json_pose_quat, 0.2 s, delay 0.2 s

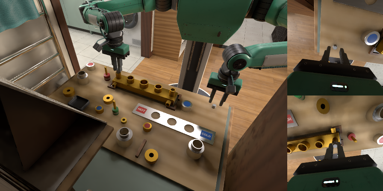R 486 -365 103, 1 0 -100, -17 -99 -1, 15. L 521 86 53, 0 0 -100, -17 -98 0, 31. Camera 1076 -76 560, -69 -19 -70, -27 96 1
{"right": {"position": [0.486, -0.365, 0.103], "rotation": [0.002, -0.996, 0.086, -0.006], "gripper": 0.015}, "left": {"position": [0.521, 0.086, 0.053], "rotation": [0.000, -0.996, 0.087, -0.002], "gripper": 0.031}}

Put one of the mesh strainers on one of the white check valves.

{"right": {"position": [0.486, -0.365, 0.098], "rotation": [0.002, -0.996, 0.086, -0.007], "gripper": 0.008}}
